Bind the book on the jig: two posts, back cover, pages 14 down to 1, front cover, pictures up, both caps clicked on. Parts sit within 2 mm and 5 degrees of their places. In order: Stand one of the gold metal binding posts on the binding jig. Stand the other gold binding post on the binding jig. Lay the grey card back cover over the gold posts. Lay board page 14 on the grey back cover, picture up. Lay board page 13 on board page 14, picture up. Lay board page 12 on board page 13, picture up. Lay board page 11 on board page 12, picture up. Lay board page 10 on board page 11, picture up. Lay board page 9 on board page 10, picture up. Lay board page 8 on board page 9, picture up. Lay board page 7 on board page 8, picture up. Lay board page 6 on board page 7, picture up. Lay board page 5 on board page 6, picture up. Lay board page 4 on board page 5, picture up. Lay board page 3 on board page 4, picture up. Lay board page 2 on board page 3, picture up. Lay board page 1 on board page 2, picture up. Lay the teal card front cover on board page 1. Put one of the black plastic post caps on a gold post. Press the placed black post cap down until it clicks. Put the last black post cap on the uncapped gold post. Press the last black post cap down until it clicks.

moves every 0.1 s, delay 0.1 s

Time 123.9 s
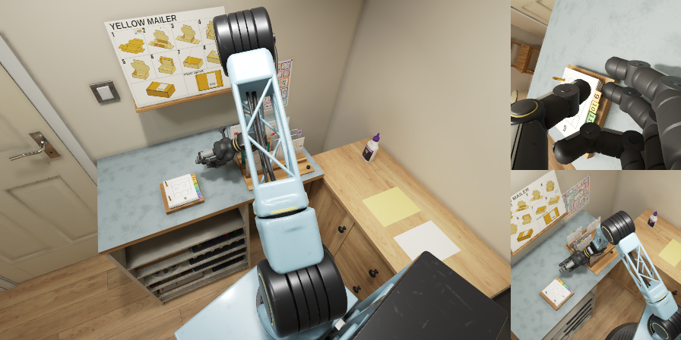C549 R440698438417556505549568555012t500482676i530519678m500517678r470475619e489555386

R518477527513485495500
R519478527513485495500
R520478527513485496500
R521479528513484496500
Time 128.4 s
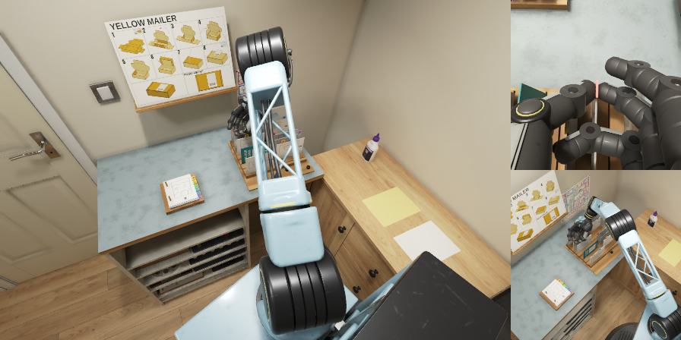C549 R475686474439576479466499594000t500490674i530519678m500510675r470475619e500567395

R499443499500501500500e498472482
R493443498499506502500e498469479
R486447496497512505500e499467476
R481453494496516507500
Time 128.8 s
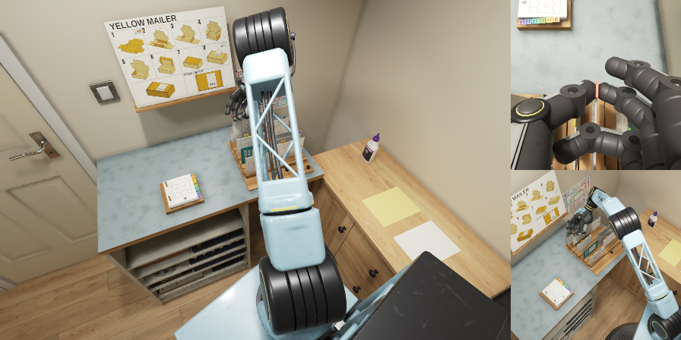C549 R475667474439576480467499594000t500490674i530519678m500510675r470475619e499555388

R477461493495518508500
R473469491494517509500
R472474490494517509500
R472480490493516510500
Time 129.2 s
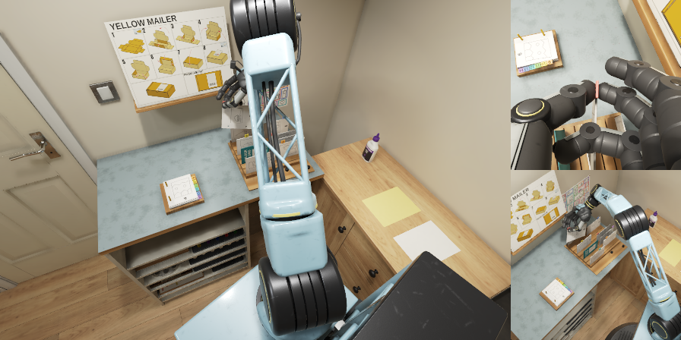C549 R465647471427568492492503600000t500490674i530519678m500510675r470475619e500543378

R472484489492516510500
R473492488491515510500
R473497487491515511500
R474504485490514511500e496495493
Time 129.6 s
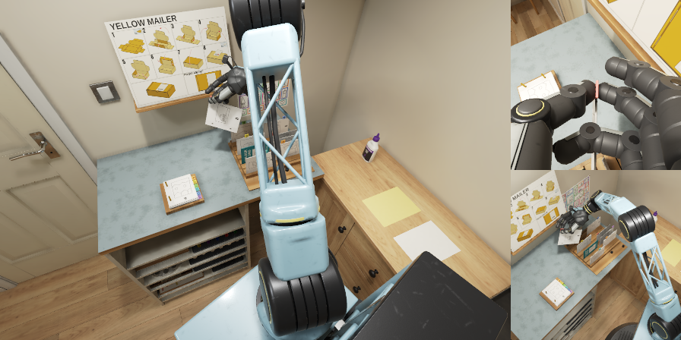C549 R453641467418557503514514598000t500490674i530519678m500510675r470475619e499535370

R475508485489513511500e495497496
R476512483488512511500e496500499
R477515482487511511500
R479517481486511510500
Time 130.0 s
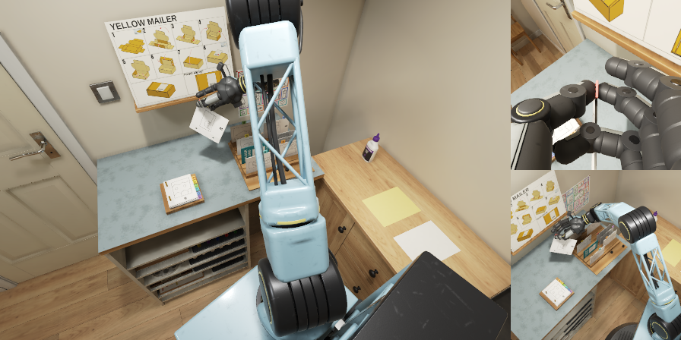C549 R444642462412547511527529592000t500490674i530519678m500510675r470475619e498534368

R480518480486510510500
R482520478485510510500
R484522477485509510500
R486523477485508510500
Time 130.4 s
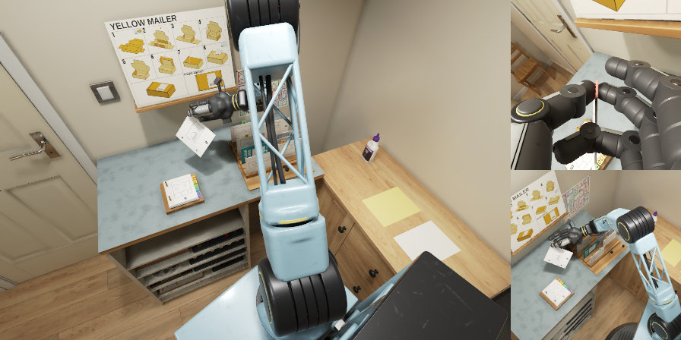C549 R434650454408535517534553578000t500490674i530519678m500510675r470475619e497535370

R487524476484508510500
R489526475483508510500
R491528475484507509500
R493530475484507509500
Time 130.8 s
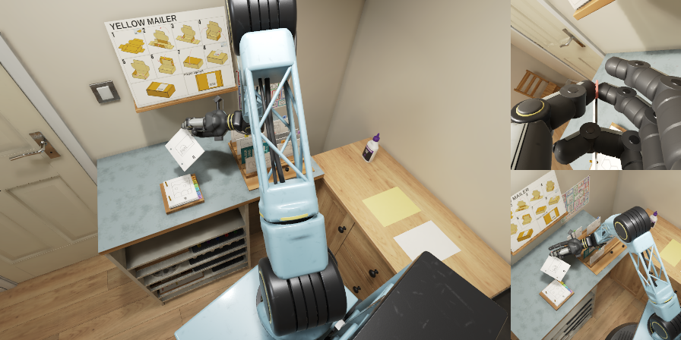C549 R429658446406527521534571562000t500490674i530519678m500510675r470475619e497540375

R494532476483506509500e497522520
R495534477483506509500
R496537480483506509500
R498541484483506509500
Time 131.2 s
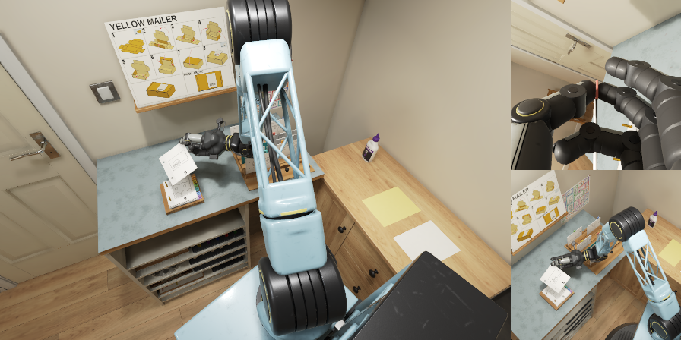C549 R426672435405519525528588538000t500490674i530519678m500510675r470475619e496549383

R500544490483506509500
R500545495484505508500
R500542498487504506500
R500530499491503504500e500532516
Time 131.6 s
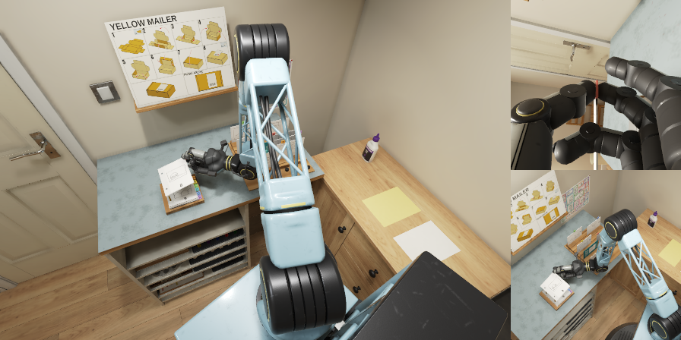C549 R425690430405514529518597514000t500490674i530519678m500510675r470475619e498566394

R500518499495502503500
R500508499
hold
hold
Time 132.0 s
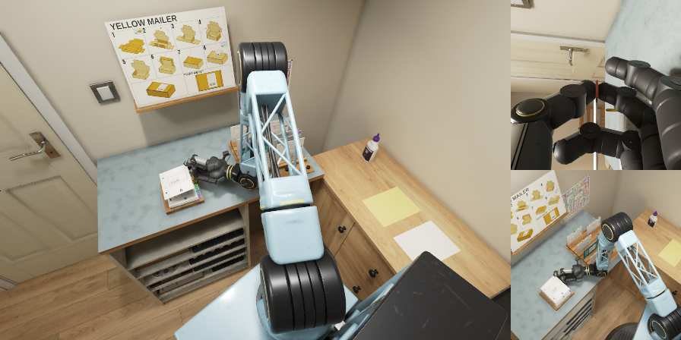C549 R425699430406512531514599505000t500490674i530519678m500510675r470475619e499576399

R499499500
hold
hold
R501502500499500498500
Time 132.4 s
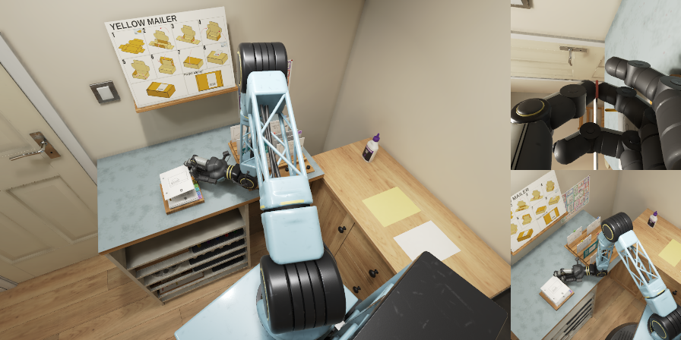C549 R425699430406512531514599505000t500490674i530519678m500510675r470475619e498576399

R501505500499500496500
R501508500
R501509500
R501508500500500499500
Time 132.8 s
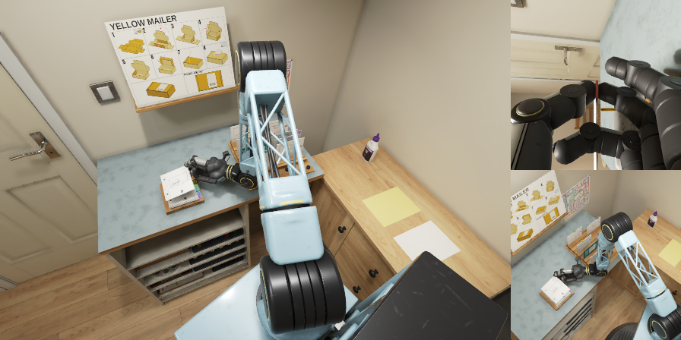C549 R425701430406515531517598504000t500490674i530519678m500510675r470475619e498575399

R500504500501500498500
R499502499501500497500
R499503499501500496500
R499505500502500495500
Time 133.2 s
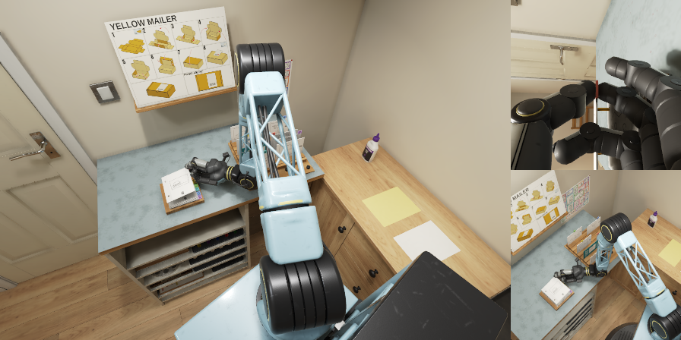C549 R425703430406517531519598505000t500490674i530519678m500510675r470475619e497576399

R498506499503500494500
R498505499502500494500
R499504499501500496500
R500502500501500498500
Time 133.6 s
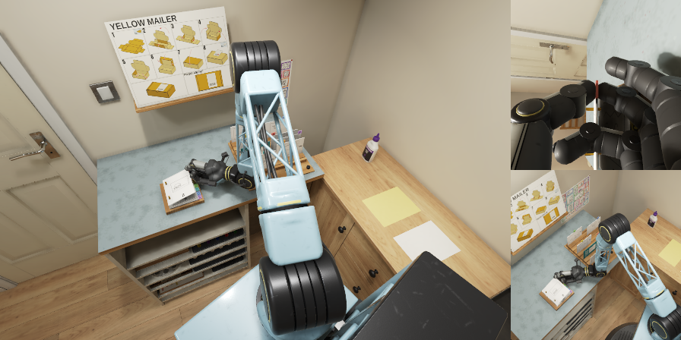C549 R425705430408522531526596508000t500490674i530519678m500510675r470475619e494574398

hold
hold
hold
Rt500490501m500510502
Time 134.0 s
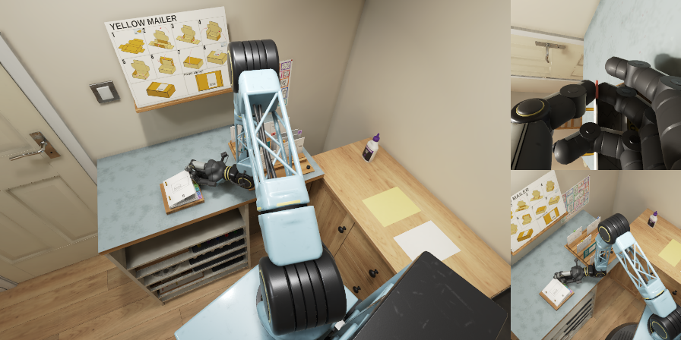C549 R425706430408524531528595509000t500490674i530519678m500510675r470475619e493574398

Rt500485502m500516503
Rt500481501m500517503
Rt500493501m500517503
Rt500504500m500511502
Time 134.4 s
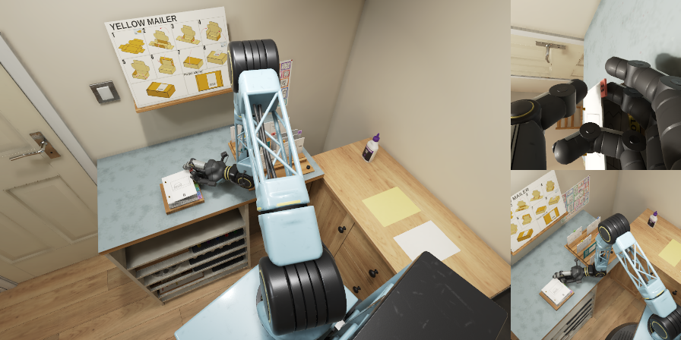C549 R425706430408524531528595509017t500478676i530519678m500519677r470475619e493574398

Rt500509499m500506502
Rm500499502
Rm500492501
Rm500487499
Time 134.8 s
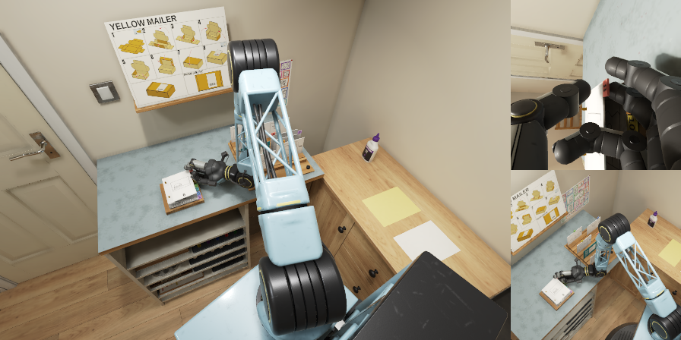C549 R425706430408525531529595509017t500482675i530519678m500522678r470475619e493573397

Rm500483496
Rt500501500m500486494
Rm500498497
Rt500502500m500509499
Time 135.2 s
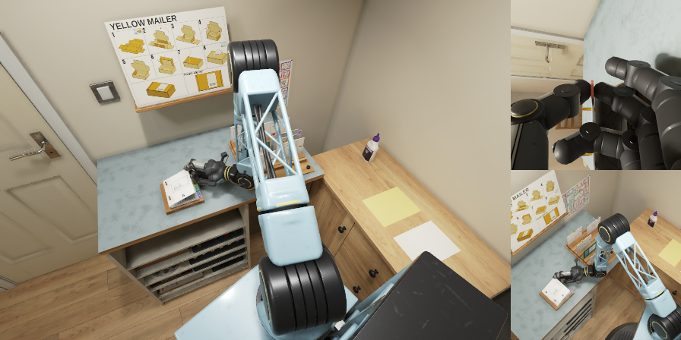C549 R425706430408525531529595509000t500483675i530519678m500506675r470475619e493574398

Rt500503500m500512500
R501500500499500499500m500514502
R504501501499500497500t500501500m500509503
R507503503498499495500t500499500m500508505
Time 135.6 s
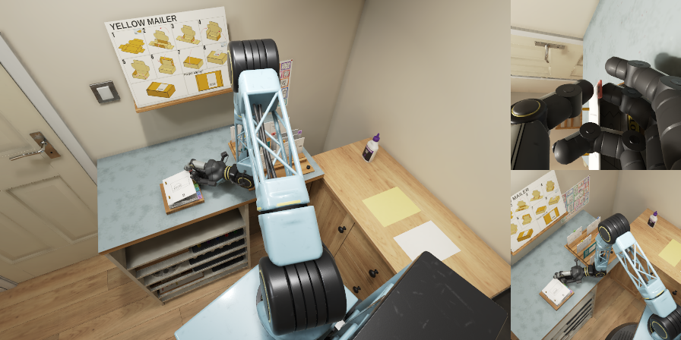C549 R425706430408525531529595508007t500485675i530519678m500515674r470475619e493573397

R509503505497499492500m500502504
R510504506496497488500m500497503
R510503505496495485500m500493499
R509502505495493484500m500494497
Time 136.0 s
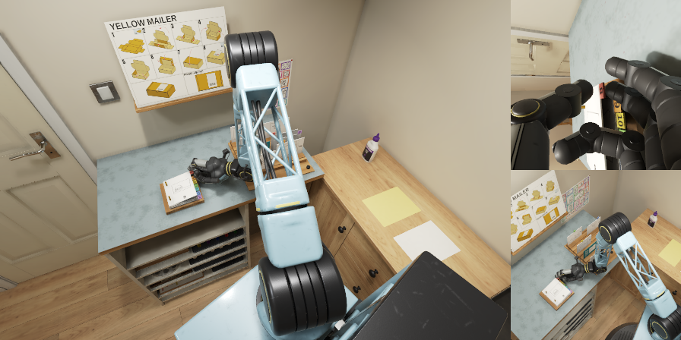C549 R428708431411536528539592505013t500485675i530519678m500521680r470475619e492568395

R506501505495491484500
R504498504495488485500e485481484
R504495504495486487500t500499500e485485486
R508491504496484489500t500499501m500500501
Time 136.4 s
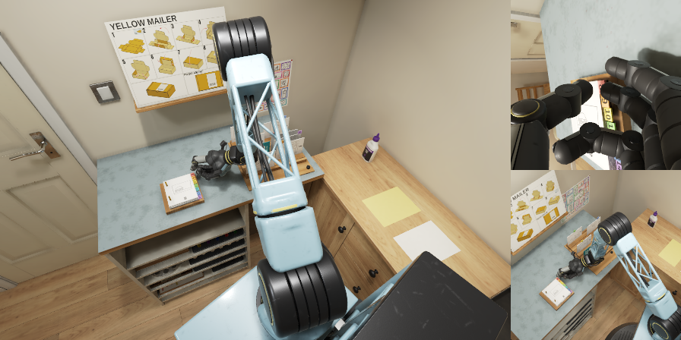C549 R432708433419557512558581506008t500484675i530519678m500515677r470475619e488560388

R514486506497483490500
R521482507497482492500m500499501
R526479508498481493500
R531477510499480495500
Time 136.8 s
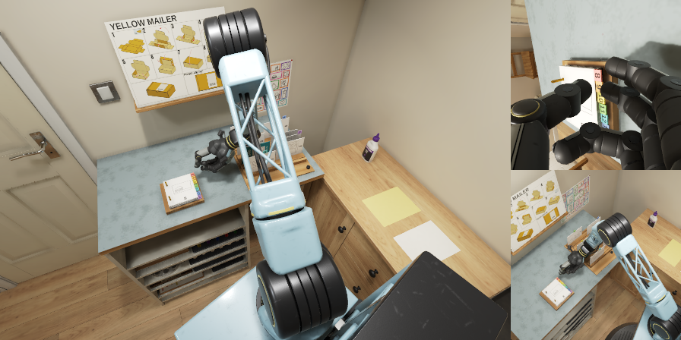C549 R438703435427567491565574518008t500483676i530519678m500515678r470475619e485555385

R534475511501480497500
R537474511502480498500
R539474513504480500500e510500503
R541474514506480501500
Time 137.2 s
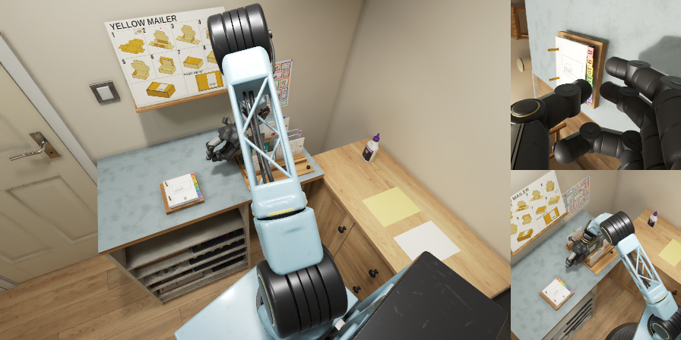C549 R453693439435571474562570537008t500483676i530519678m500515678r470475619e487554384

R542474515507481502500
R545474517508481502500
R547476518509482503500
R546478520510483503500
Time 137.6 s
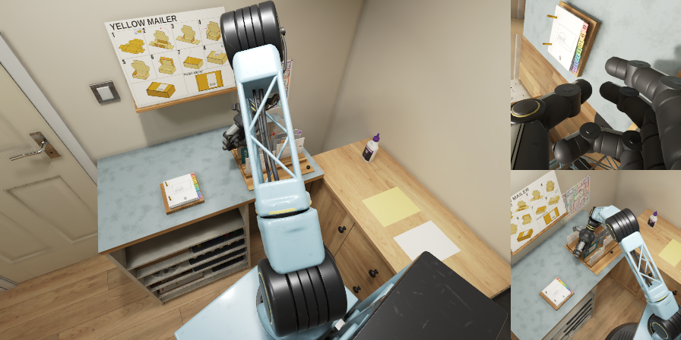C549 R471682445442574465548565559008t500483676i530519678m500514678r470475619e494553385

R547480520510484503500
R548482521511484503500
R549485521512484503500e522504505
R549489522513485503500e521505505
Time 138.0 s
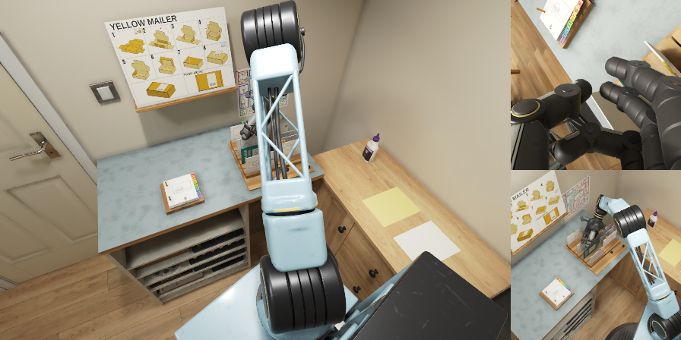C549 R488675452446576464532558575008t500483676i530519678m500514678r470475619e504553387

R549492522513486503500
R549496522514486502500
R550501521514486502500
R548504520515486502500
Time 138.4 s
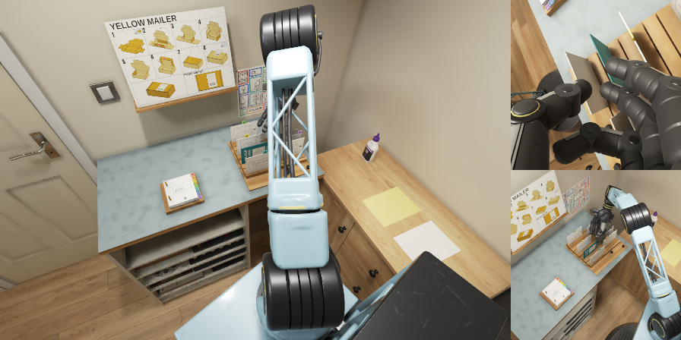C549 R510672462451581468510542590008t500483676i530519678m500514678r470475619e513555389

R547506520515487502500
R547507518515487501500
R546508516515487501500
R544508514515487500500
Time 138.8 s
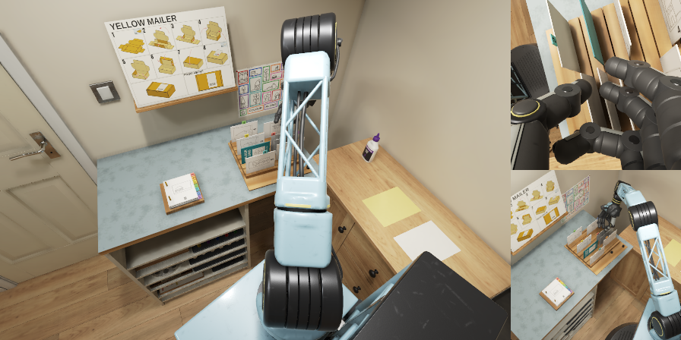C549 R530674470454585476491522597008t500483676i530519678m500514678r470475619e524559391

R542509513515488500500
R535511510515488500500e516501498
R528513507515488499500
R516513504512491499500
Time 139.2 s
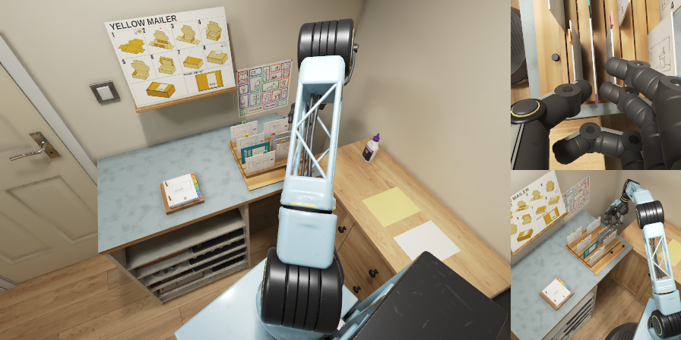C549 R546679475457589486474502596008t500483676i530519678m500514678r470475619e534562391

R507511501
R501508499502499500500
hold
hold
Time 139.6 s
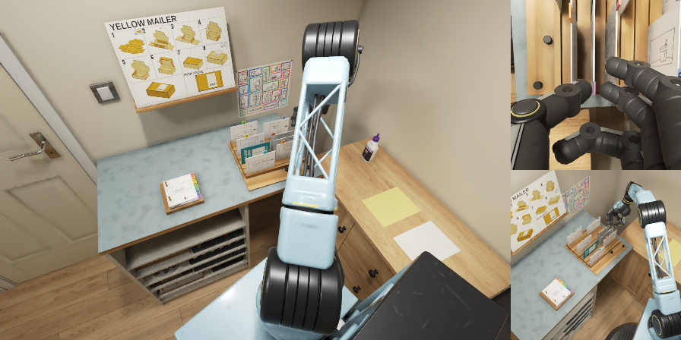C549 R549683475458590491468495595008t500483676i530519678m500514678r470475619e536562391

R500499500
hold
R500501500
R500505499
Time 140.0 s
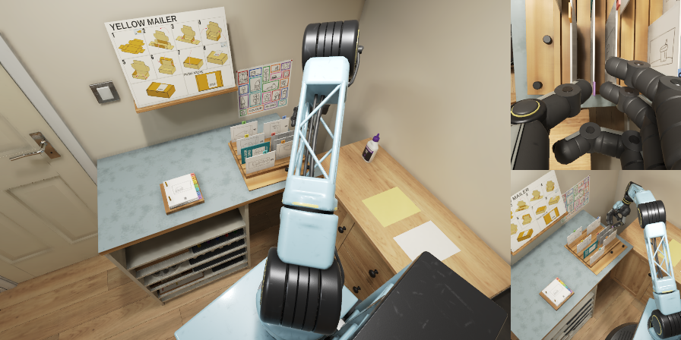C549 R549683475458590491468495595008t500483676i530519678m500514678r470475619e536562391

R500511499
R500516500
R500517500
R500514500
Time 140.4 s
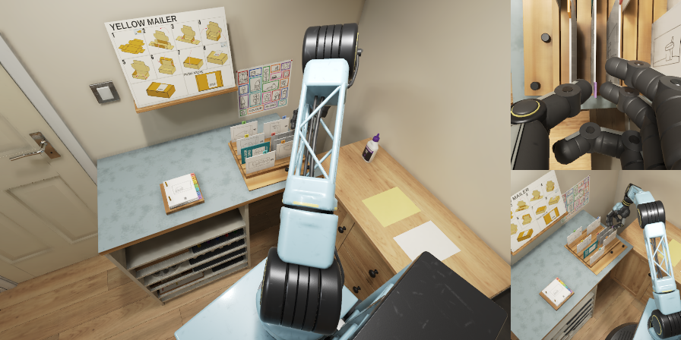C549 R549688475458590491468495595008t500483676i530519678m500514678r470475619e537564392

R500511499
R500507500
R500504500
hold
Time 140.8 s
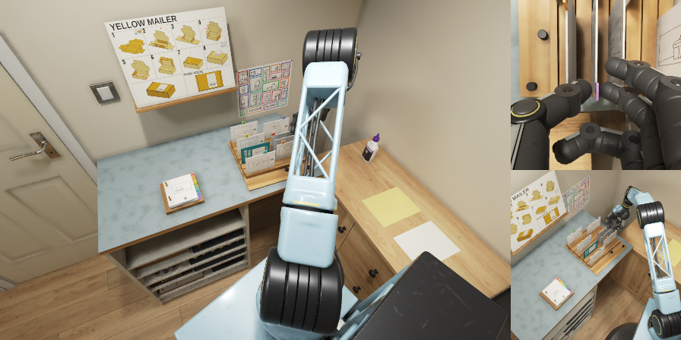C549 R549692475458590491468495595008t500483676i530519678m500514678r470475619e538566393

hold
R500500499t500502500m500498500
Rt500512496m500485493
hold
Rt500511496m500488493
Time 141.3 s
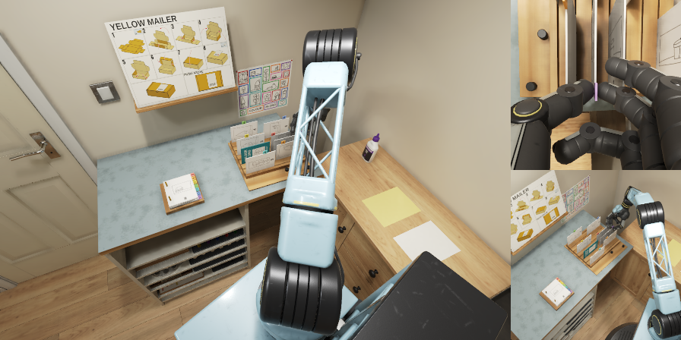C549 R549692475458590491468495595000t500488675i530519678m500509676r470475619e538566394

Rt500516492m500484491
Rt500518491m500482490
Rt500516492m500481490
hold
hold
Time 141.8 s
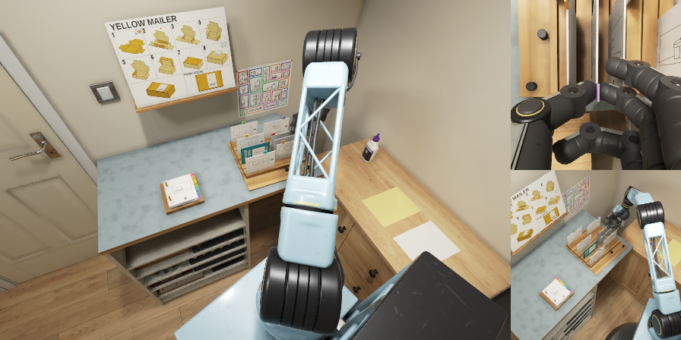C549 R549692475458590491468495595000t500490674i530519678m500510675r470475619e538566394

hold
R500499500
R500493500
R500485500
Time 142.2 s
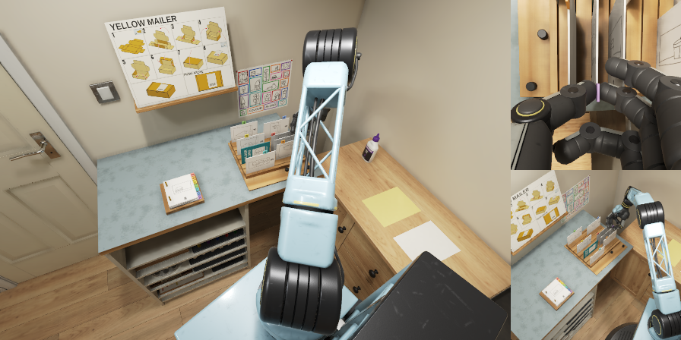C549 R549692475458590491468495595000t500490674i530519678m500510675r470475619e538566393

R500470500
R499457499
R499446500
R500442500
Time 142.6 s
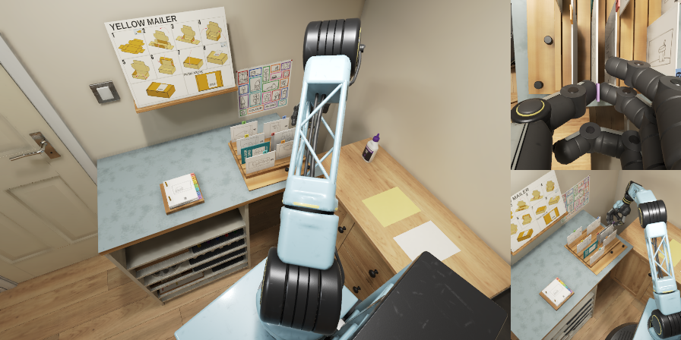C549 R549682475458590491468494595000t500490674i530519678m500510675r470475619e537561390

R500441500e493478485
R499445499499502501500
R490461496496508504500
R482480493493514507500
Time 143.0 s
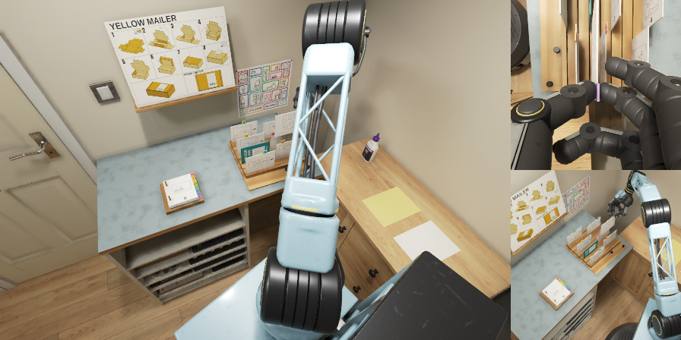C549 R549658475458590492469494595000t500490674i530519678m500510675r470475619e534551384

R473495489491517509500
R465499486491517509500
R460501482491516508500
R457503480491516508500
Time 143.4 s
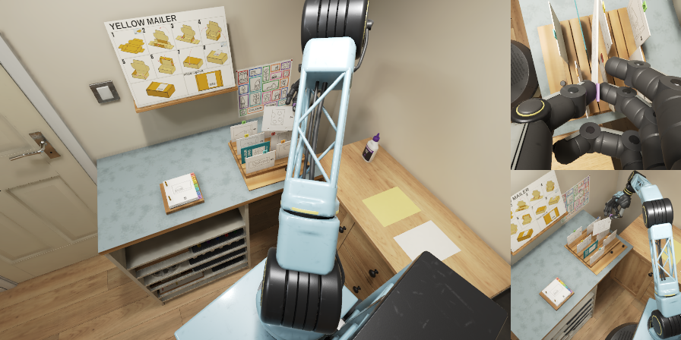C549 R536653470446584493493504600000t500490674i530519678m500510675r470475619e533546380

R455506478490516509500
R454507477489515509500
R455507474488515509500e487489491
R454508473488514509500e486489491
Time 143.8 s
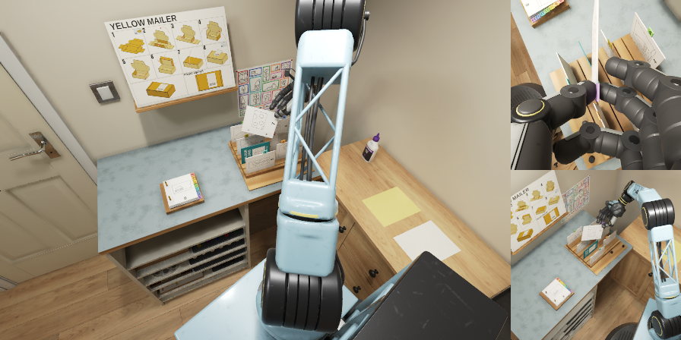C549 R518655462435576495514518597000t500490674i530519678m500510675r470475619e528540376

R453510471488514509500
R453511471488514509500
R454512469487513509500
R454514468487513509500
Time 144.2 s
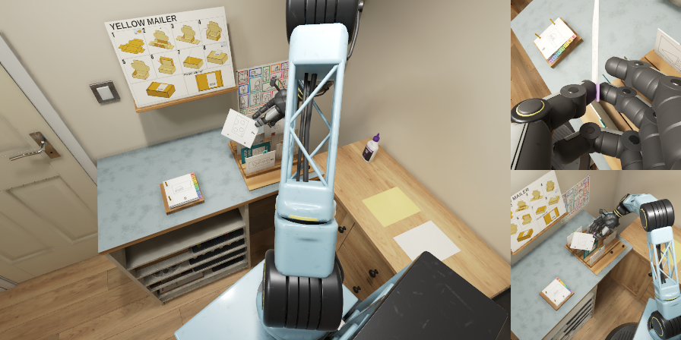C549 R498659451425566497529536588000t500490674i530519678m500510675r470475619e523536372

R455515467487512509500
R455515467486512509500
R456516466486511510500
R456517466485511510500e491504505
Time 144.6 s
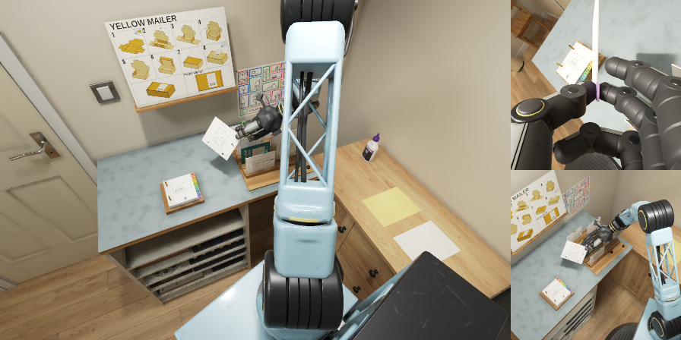C549 R482664439418558499537554576000t500490674i530519678m500510675r470475619e520534370

R457519465485510509500
R458520465485510509500
R459521465485509510500
R461523466484509510500
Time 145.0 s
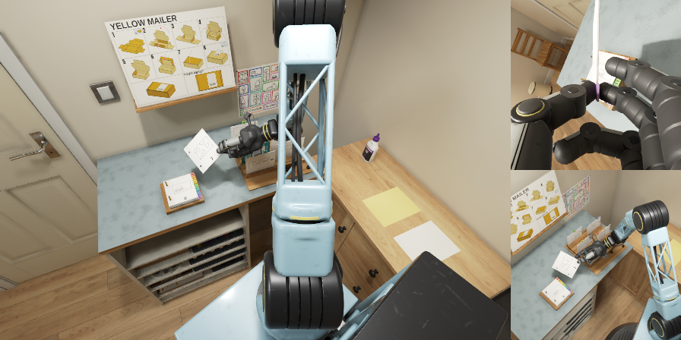C549 R462673424411545502539575554000t500490674i530519678m500510675r470475619e517536373

R462525468484508510500
R463527469484508510500
R466529471484507510500
R470531474484506510500
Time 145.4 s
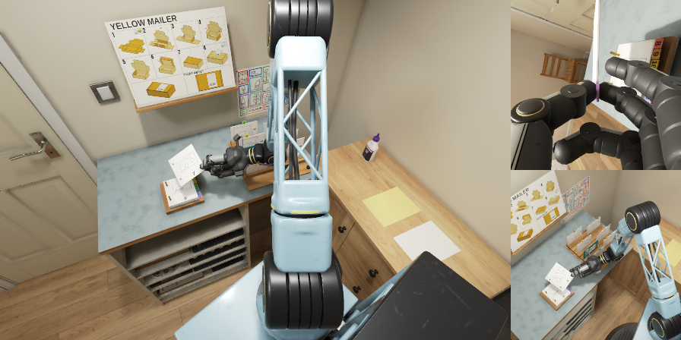C549 R446683411405532504532589532000t500490674i530519678m500510675r470475619e515546382

R476533480485506510500e496547533
R483533486486505509500
R491527492491503506500
R497517497496501503500
